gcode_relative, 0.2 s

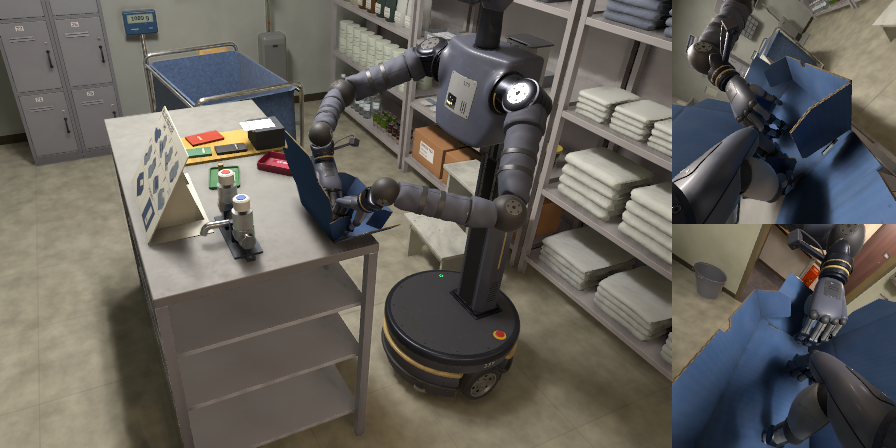R 536 5 866, 1 0 -100, 18 98 0, 81, tips 14 0 125, 21 95 125, 3 97 124, -13 96 122, -28 96 106. L 561 144 876, 32 -9 -94, 3 100 -9, 0, tips 16 -41 123, 20 -54 125, 5 -51 124, -13 -49 120, -27 -50 109. Base. Camera 1154 1306 1748, -36 -75 -55, -91 42 2

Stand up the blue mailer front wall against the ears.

T1 G91 G1 X-0.9 Y1.9 Z17.6 A0.0 B-0.2 C-2.0 S81.8
T2 G91 G1 X-1.3 Y-2.5 Z-5.8 A0.1 B-1.2 C-0.2 S0.0
T2 M100 (thumb) -1.0 1.0 0.9
T2 M100 (index) -0.1 0.9 -0.9
